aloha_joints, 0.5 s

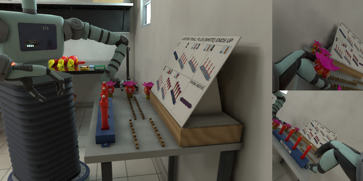R joints 92 60 -108 55 -12 69 75, 622 -247 958, -2 45 -89, 47 79 39, 30, tips 13 18 105, 18 60 105, 4 61 105. L joints 54 69 -108 117 -16 -101 -111, 456 284 828, 81 -55 -19, -56 -83 -1, 72, tips 13 3 105, 18 -82 106, 3 -81 105. Torso joints 229. Base. Camera 1096 -492 1107, -58 76 -28, 79 61 0
[0.950, 1.207, -1.892, 2.041, -0.282, -1.756, -1.946, 0.90, 0.013, 0.003, 0.105, 0.018, -0.082, 0.106, 0.003, -0.081, 0.105, 1.601, 1.054, -1.881, 0.962, -0.206, 1.196, 1.304, 0.38, 0.013, 0.018, 0.105, 0.018, 0.060, 0.105, 0.004, 0.061, 0.105, 0.229, 0.000, 0.000, 0.000]

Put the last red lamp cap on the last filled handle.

[0.910, 1.285, -1.917, 2.099, -0.344, -1.778, -1.912, 0.93, 0.013, 0.005, 0.104, 0.018, -0.083, 0.105, 0.003, -0.083, 0.105, 1.602, 1.056, -1.881, 0.966, -0.205, 1.193, 1.305, 0.38, 0.013, 0.017, 0.105, 0.018, 0.060, 0.105, 0.004, 0.060, 0.105, 0.229, 0.000, 0.000, 0.000]
